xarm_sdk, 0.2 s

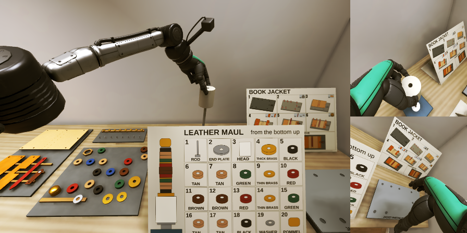R 379 -425 251, 0 0 -100, 97 -26 0, 96, tips 15 -12 123, 21 106 124, 4 106 125, -13 107 122, -28 104 102. L 649 -77 311, -14 -45 -88, -96 29 0, 32, tips 15 -14 124, 15 -78 125, 6 -45 63, -10 -43 56, -22 -42 51. Base. Camera 158 6 465, 87 6 -49, 7 -100 -1
right.set_servo_cartesian([379.0, -425.3, 251.1, -179.7, 0.0, 74.9])
right.set_gripper_position(850)
right.move_thumb(15.0, -12.0, 123.1)
right.move_index(21.1, 105.6, 124.2)
right.move_middle(3.9, 106.3, 125.3)
right.move_ring(-12.5, 106.7, 121.6)
right.move_little(-28.1, 104.4, 102.2)
left.set_servo_cartesian([649.3, -77.0, 311.3, 179.8, -28.0, -106.9])
left.set_gripper_position(281)
left.move_thumb(15.0, -14.4, 124.3)
left.move_index(15.0, -77.6, 125.3)
left.move_middle(6.5, -44.6, 62.8)
left.move_ring(-10.0, -43.0, 55.8)
left.move_little(-21.8, -41.6, 51.4)
base.move(0.0, 0.0, 0.0)

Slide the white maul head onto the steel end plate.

right.set_servo_cartesian([378.8, -425.3, 251.2, -179.7, 0.0, 74.9])
left.set_servo_cartesian([649.2, -76.7, 309.7, 179.9, -28.0, -106.9])
left.set_gripper_position(149)
left.move_thumb(17.4, -35.4, 121.1)
left.move_index(17.3, -56.7, 121.4)
left.move_middle(6.5, -44.6, 62.7)
left.move_ring(-10.1, -43.2, 55.5)
left.move_little(-21.4, -41.6, 51.4)
base.move(0.1, -0.1, 0.0)
